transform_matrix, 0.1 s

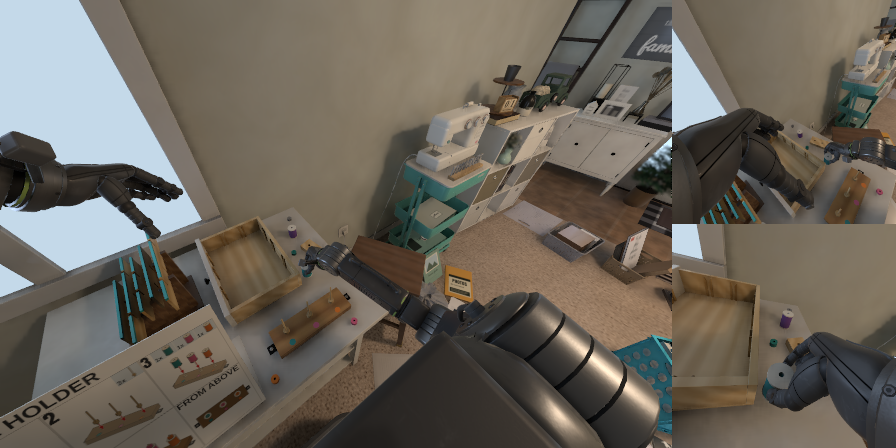R 547 -219 82, 19 37 -91, 90 -44 0, 18, tips 13 18 104, 13 60 105, 5 37 53, -9 35 48, -18 34 44. L 500 22 482, -20 -46 -87, -92 40 0, 81, tips 13 10 103, 18 -89 104, 3 -90 105, -11 -90 102, -24 -88 86. Base. Head -34 44. Camera 122 -47 716, 59 -41 -70, -56 -83 0
right matrix: 0.399 0.898 0.186 0.547 0.817 -0.440 0.373 -0.219 0.417 0.003 -0.909 0.082; gripper: 0.018; thumb: 0.013 0.018 0.104; index: 0.013 0.060 0.105; middle: 0.005 0.037 0.053; ring: -0.009 0.035 0.048; little: -0.018 0.034 0.044
left matrix: -0.347 -0.915 -0.203 0.500 -0.793 0.403 -0.458 0.022 0.501 0.002 -0.865 0.482; gripper: 0.081; thumb: 0.013 0.010 0.103; index: 0.018 -0.089 0.104; middle: 0.003 -0.090 0.105; ring: -0.011 -0.090 0.102; little: -0.024 -0.088 0.086
base: 0.000 0.000 0.000
head: -0.600 0.766

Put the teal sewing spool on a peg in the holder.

right matrix: 0.385 0.905 0.178 0.536 0.823 -0.425 0.377 -0.219 0.417 0.002 -0.909 0.094; gripper: 0.002; thumb: 0.014 0.030 0.102; index: 0.014 0.047 0.103; middle: 0.005 0.037 0.054; ring: -0.008 0.034 0.048; little: -0.017 0.034 0.044
left matrix: -0.347 -0.915 -0.204 0.500 -0.793 0.402 -0.458 0.022 0.501 0.002 -0.865 0.482; middle: 0.003 -0.089 0.105
